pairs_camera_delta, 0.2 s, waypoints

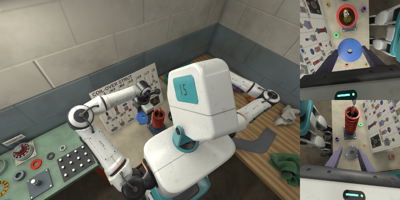R 262 -8 1048, -54 67 51, -39 -74 55, 56. L -38 102 931, -2 60 80, 58 66 -48, 89. Base. Camera 1856, 2 -61 -80

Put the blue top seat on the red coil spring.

R: position x=+0 y=+0 z=+0 | L: position x=+12 y=-13 z=-7 rotation rx=+0.0 ry=+0.1 rz=-0.1 grip=-11
